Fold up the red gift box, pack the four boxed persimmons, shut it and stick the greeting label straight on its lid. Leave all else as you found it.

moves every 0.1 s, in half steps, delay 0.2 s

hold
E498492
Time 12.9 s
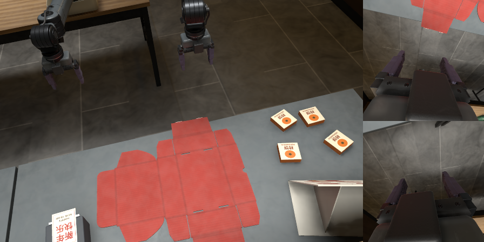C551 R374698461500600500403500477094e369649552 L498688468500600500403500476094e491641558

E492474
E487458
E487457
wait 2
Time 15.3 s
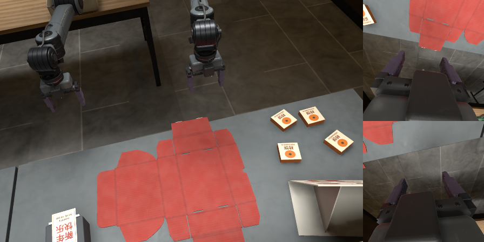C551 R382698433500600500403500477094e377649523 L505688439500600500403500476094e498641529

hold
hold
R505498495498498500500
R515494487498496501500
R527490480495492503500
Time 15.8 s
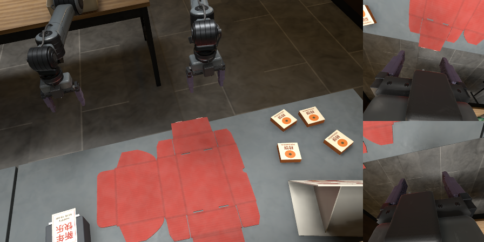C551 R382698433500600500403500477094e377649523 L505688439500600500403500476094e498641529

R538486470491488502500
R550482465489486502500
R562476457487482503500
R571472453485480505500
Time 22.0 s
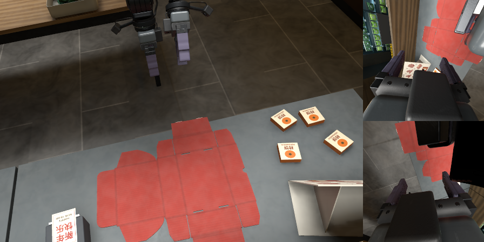C551 R463665441506597475518474405094e395561458 L487644424503570429500571570094e541619522

L512542622534556469500e552418496
L494542558531506501500e521432474
R499498498500502502500 L486536517525478516500e501434461
L496534509523470518500e498434465
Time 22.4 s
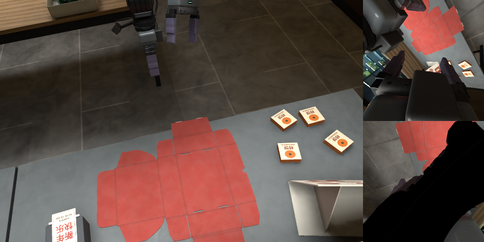C551 R463665441506597475518474405094e395561458 L487651453491585447561546564094e558601523

L510534509521466513500e499438469
L519530507520464511500e500442475
L530526503517464508500e497440479
L539524501515466506500e500440484
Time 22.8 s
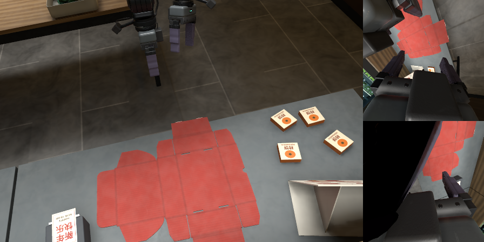C551 R463665441505597474518474405094e396561458 L487659455492591460538540584094e558587516

L543520502513466505500e501442488
L547514501511466505500e501450494
L548510499508468502500e501458496
L548508497506472501500e500458498
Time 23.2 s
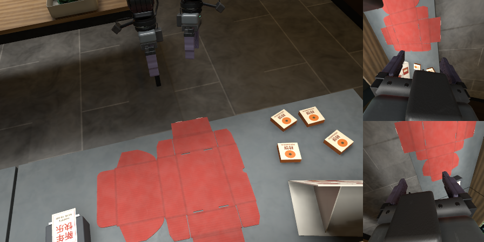C551 R463665441505597474518474405094e396561458 L496664455497595468512532594094e558574512

Re504498501 L544506498506474501500e499462498
L539502499504478501500e500472498
L529502499504482501500e498476500
R500498500 L523500499502486500500e497480497
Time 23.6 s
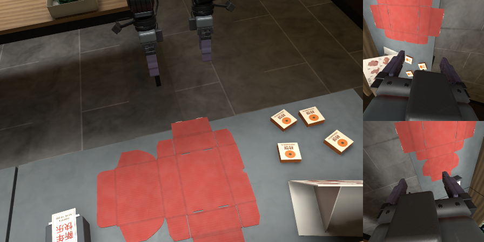C551 R463665441505597474518474405094e396560458 L506665455503596473490527596094e558565511

L515498497500492500500e500490500
L508498500e499496498
hold
hold
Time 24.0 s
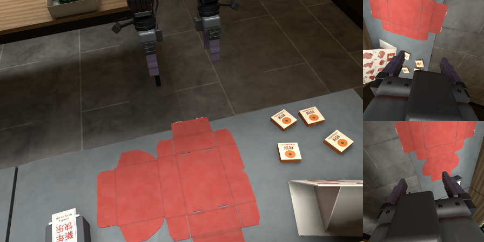C551 R463665441505597474518474405094e396560458 L511665454504597474482526595094e558561512

L500500500
L500500500500500500500
R500502500 L500502500
R500508500 L500508500
R500516500e498518500 L500516500e498518500
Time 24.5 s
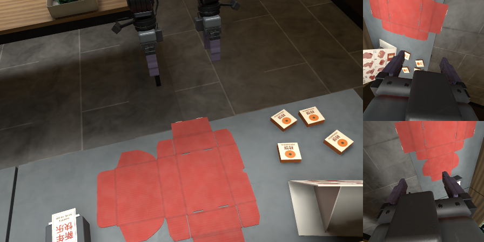C551 R463665441505597474518474405094e396560458 L511665454505597474482526595094e558561512

R500524500e496528499 L500524500e500528500
R500532502e496534499 L500532502e500534500
R500538500e500538500 L500538500e498538500
R500548500e500546500 L500548500e499546498
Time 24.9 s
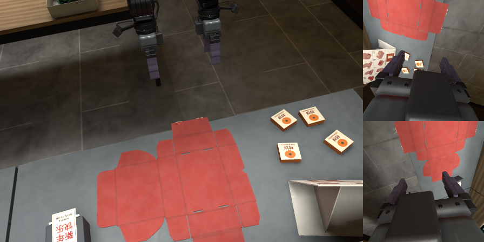C551 R462669441505597475518474405094e396564458 L511669454505597475482526595094e558564512

R500552500e500548500 L500552500e499548498
R500550500e500546500 L500550500e499548498
R500546500e500544500 L500546500e500546500
R500542500e500542500 L500542500e500544500
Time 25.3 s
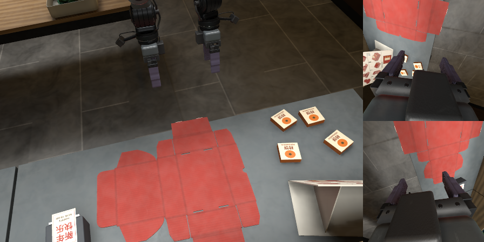C551 R463679441505597474518474405094e396574458 L511679454505597474482526595094e558574511

R500542500e498542500 L500540500e500542500
R500542500e498542500 L500542500e500542500
R500538500e498538500 L500540500e498540500
R500540500e500540500 L500540500e498540500
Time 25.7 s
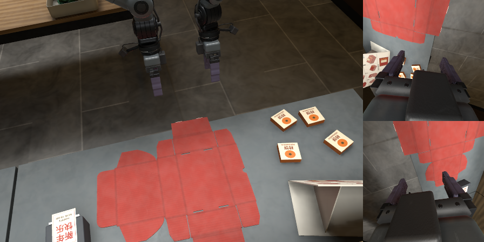C551 R462689441505597474518474405094e396583458 L511689454505597474482526595094e558584511

R500544500e500542500 L500542500e500544500
R500542500e498542500 L500540500e500542500
R500540500e498540500 L500540500e498540500
R500542500e500542500 L500544500e498544500
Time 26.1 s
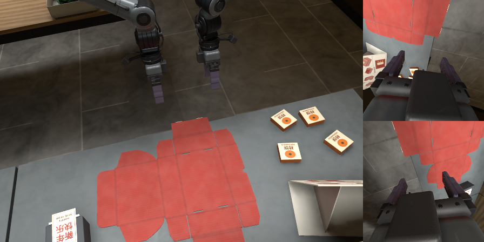C551 R462698441505597474518474405094e396593458 L511698454505597474482526595094e558593511

R500544500e500544500 L500544502e500546500
R500544500e498544500 L500542500e500544500
R500542500e498542500 L500542500e498542500
R500540500e498542500 L500542500e500542500
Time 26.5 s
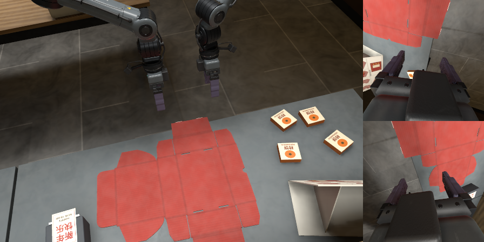C551 R462708441505597474518474405094e396602458 L511708455505597474482526595094e558603511

R500540500e500540500 L500540500e500542500
R500542500e500540500 L500542500e500542500
R500540500e500538500 L500540500e498540500
R500540500e498540500 L500540500e498540500
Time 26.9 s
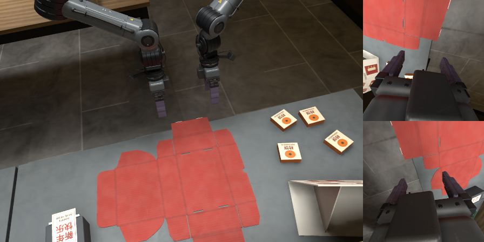C551 R462717441505597474518474405094e396612458 L511717454505597474482526595094e558612511

R500544500e498544500 L500544500e500544500
R500542500e500540500 L500540500e500542500
R500536500e500538500 L500536500e500538500
R500532500e498536500 L500534500e500536500
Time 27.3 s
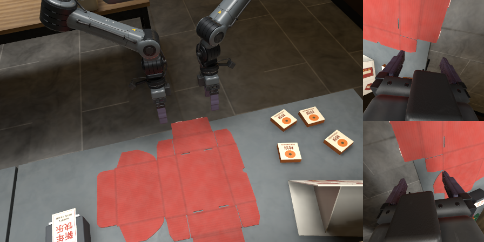C551 R462727441505597474518474405094e396621458 L511727454505597474482526595094e558621511

R500526500e498530500 L500526500e500532500
R500518500e498520500 L500518500e500522500
R500510500 Le500510500
hold
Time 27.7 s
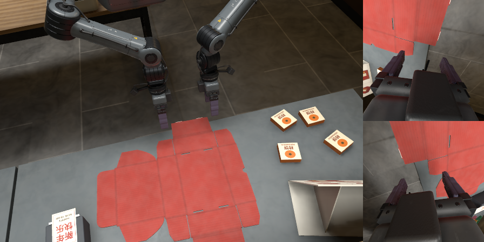C551 R462734441505597474518474405094e396629458 L511734455505597474482526595094e558629512

hold
L500502500
hold
R500502500500500500460 L500502500500500500460
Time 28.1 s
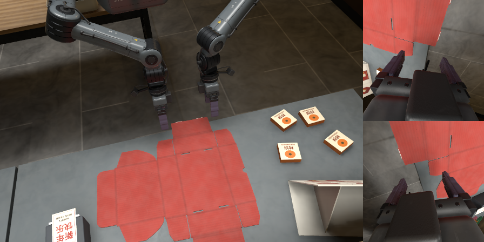C551 R462735441505597474518474405094e396630458 L511735454505597474482526595094e558630512

R502508499500500500460 L502508499500500500460
R503518495500498500460 L505518495500500500460
R503526495 L506526493
R504528493 L503528495500500500460
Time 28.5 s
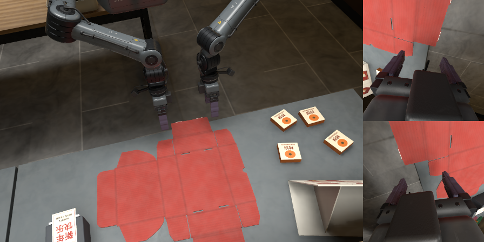C551 R463735440505597474518474405094e396631458 L511735454505597474482526595093e558631512

R504528493500500500460 L505528495500500498460
R505528495500500500460 L506526493500500498460
R505524495500500498460 L503526495500500500465
R503524495500500498460 L503524497
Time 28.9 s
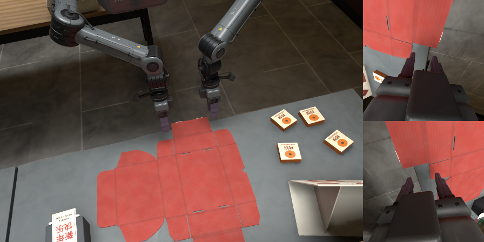C551 R463741439505597475519474405054e398635458 L512741453505597475482526595035e557634510

R501524494500500500466 L503522497
R503520497 L503522497
R504520499e509508504 L501520496
R502520500e510506502 L499518498
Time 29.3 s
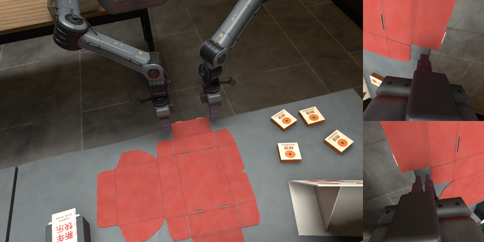C551 R464747438505597475519475405005e399639459 L513747452505597475482526595000e556638510

R502516500 L498516500e497510497
R500516502 L500516502e499506498
R504510499 L497510497
R508512500 L492512498
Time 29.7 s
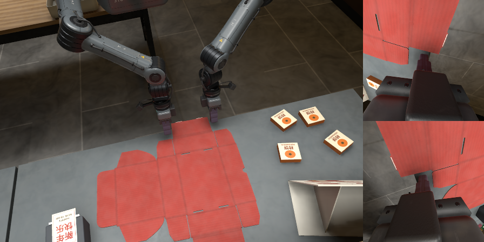C551 R465751438505597475519475405000e401641459 L513751452505597475482526595000e555640509

R506506501500496500500 L481506504500496500500
R497506503500490498500 L466506512500490502500
R477506501500484498500 L449506525500484502500
R457506498500476500500 L436504534500476502500
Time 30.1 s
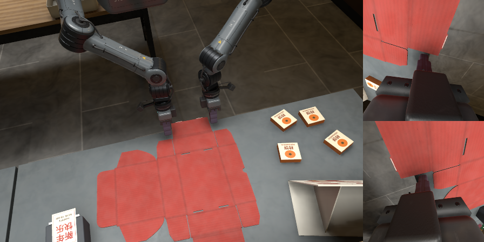C551 R465752438505597475520475405000e402642460 L512752451506597475481526595000e554641507

R444506493500470500500e442494486 L418502534500472502500
R447506491500468498500e427504487 L414502531501468502500
R446506485500466500500e432500490 L411500528500468502500
R449506482500466500500e433506494 L412500524500468502500e425522460
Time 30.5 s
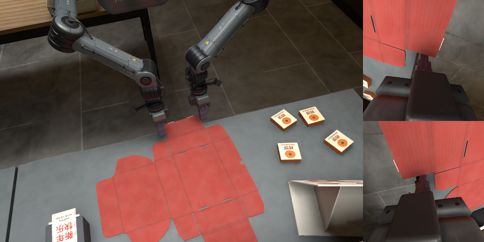C551 R458752437509597476535474410000e393639457 L500753458510597476465526590000e548644503

R453506481502466500500e435508497 L413498518500466502500e419516460
R456506477500466498500e440504500 L413498512500466500500e412516463
R459506474500466498500e444508501 L414500506500466500500e404500463
R459506472502466500500e454508503 L413500502500466502500e393484464
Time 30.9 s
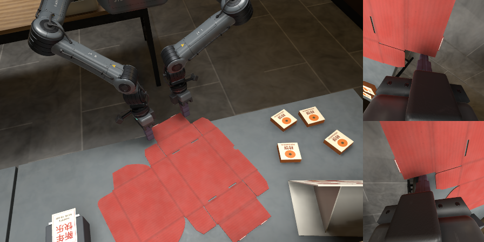C551 R446752432515597479557474422000e377640455 L482753463515597479443526578000e532649494

R464506469502466500500e462506503 L415498494500466502500e397486473
R467506465500464498500e466508504 L416498490500466500500e397490482
R471506466500466498500e479508503 L419498485498468500500e404494489
R473506465502468500500e491504502 L423498479498468501500e412506498
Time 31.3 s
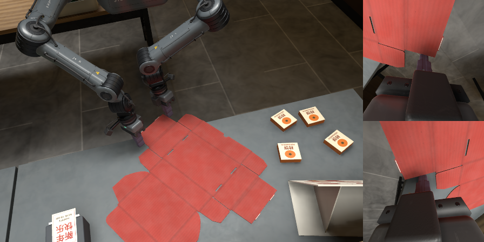C551 R437752425519597483574474438000e367640456 L464753463520597484425525562000e511648487

R481506469502470500500e502504499 L435498478500472502500
R487506476502476499500e507500498 L451498480500478500500
R494506484502486499500e506502499 L471498491498486500500
R496504489500494500500 L491498504
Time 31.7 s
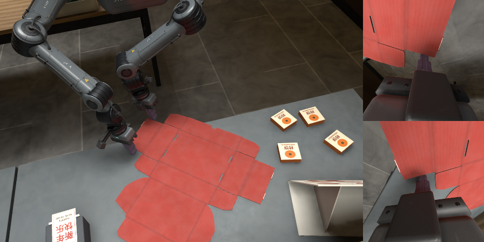C551 R431752416523597488587474458000e364641456 L448753460523597490413526542000e491649486

R496490491 L505484512
R495466486 L508462510
R496460489 L501460504e514464495
L501482502e500476498
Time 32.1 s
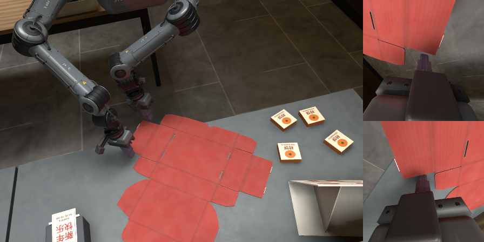C551 R430752413524597490590474464000e365640456 L445752460524597491411526537000e488649486

hold
hold
hold
R500498498
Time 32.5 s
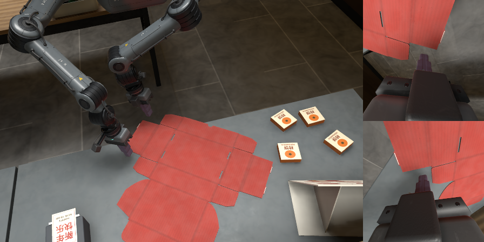C551 R429747411524597490590474464000e364636456 L445746461524597490411526537000e489644485

R500494500502504500500 L505492497502504500500
R499480504503516503500 L523466491504516501500e518450492
R502466507503528505500 L545446482504528499500
R506464516502534507500 L570458474505534497500
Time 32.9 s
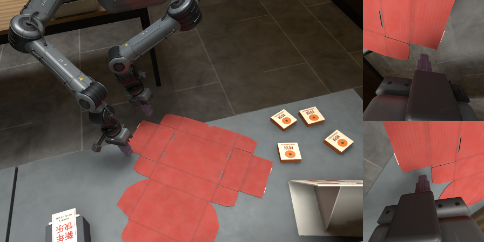C551 R429746412523597490589475462000e364636456 L446746461524597490411526538000e490644485

R512472528504534507500e509480498 L586482467507534498500
R514486536504534507500e515486497 L593496465507534498500
R518492537505534505500 L591500464507534498500
R517498539505534505500 L590502466507534498500
